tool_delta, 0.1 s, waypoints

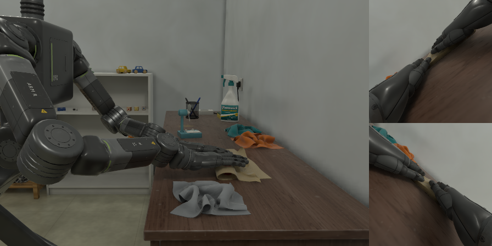R 107 341 856, 44 88 18, 81 -47 34, 31, tips 58 102 76, 27 144 97, 4 153 102, -18 145 98, -40 123 85. L 75 353 975, 48 87 -10, -87 49 9, 31, tips 56 -103 75, 27 -145 95, 4 -153 102, -17 -145 97, -40 -124 83. Base. Camera 1108, 0 18 98, 100 -1 0

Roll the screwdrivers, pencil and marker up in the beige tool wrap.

R505487495501500500499t498501500i500500500m500500500r500500500l500500500 L504516496498500499498t501500499i500504505m500500500r500500500l501502503 B500500500
